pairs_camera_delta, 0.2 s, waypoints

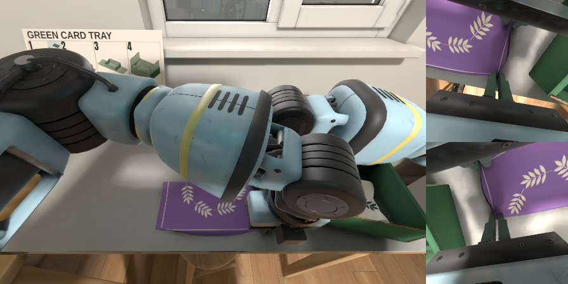R 109 100 406, -2 69 72, -100 -1 -2, 7. L 112 174 333, -2 66 75, 100 0 2, 7. Base. Head 0 46. Camera 1153, 0 -70 -72

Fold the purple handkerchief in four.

R: position x=+2 y=+3 z=+4 rotation rx=-0.5 ry=+0.0 rz=+0.0 grip=-3 | L: position x=+1 y=+3 z=+4 rotation rx=+0.1 ry=+0.4 rz=-0.4 grip=-3 | base forward=+0 left=+0 turn_left=+0.0
